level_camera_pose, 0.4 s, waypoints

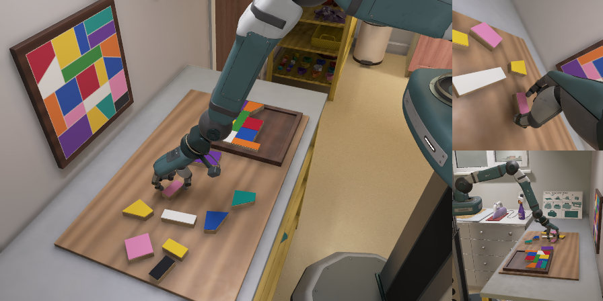R -137 709 659, -1 99 14, -100 0 -8, 30, tips 15 16 124, 15 78 125, 6 43 74. Base. Camera 746, 0 66 75, 100 0 0
R466677415499599514400500492030t500500500i500500500m500500500 B500500500

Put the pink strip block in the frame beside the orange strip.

R466678415499599514400500492025t500506500i500494500 B500500499
